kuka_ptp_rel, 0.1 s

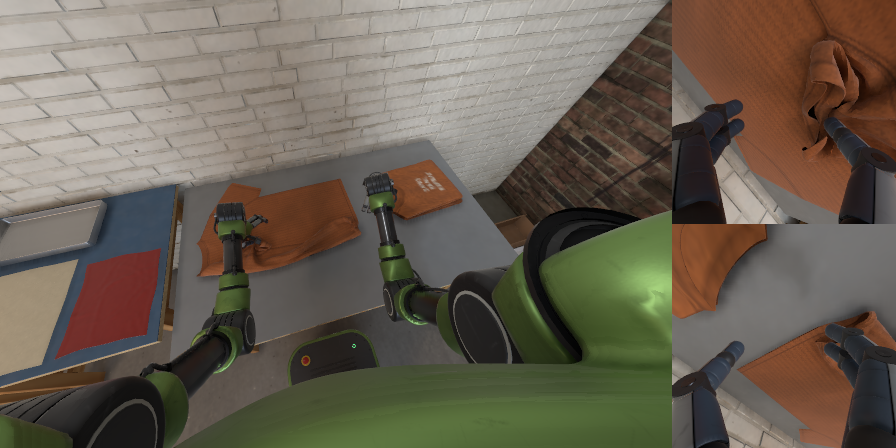R joints 6 11 97 -16 -60 -152, 633 -305 107, 21 1 -98, -85 50 -17, 90, tips 0 -54 145, 12 53 147, -12 53 147. L joints -3 16 84 -12 -100 -44, 631 178 53, 46 -29 -84, -54 66 -52, 90, tips 0 54 146, 12 -52 147, -12 -52 147. Torso joints 664. Base. Head -15 58. Camera 101 -18 855, 51 -14 -85, -26 -97 0

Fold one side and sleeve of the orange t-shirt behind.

R: GRIP(90.0)
L: PTP_REL {A1 -0.33, A2 0.47, A3 -0.76, A4 0.01, A5 0.22, A6 0.38}
L: GRIP(89.6)
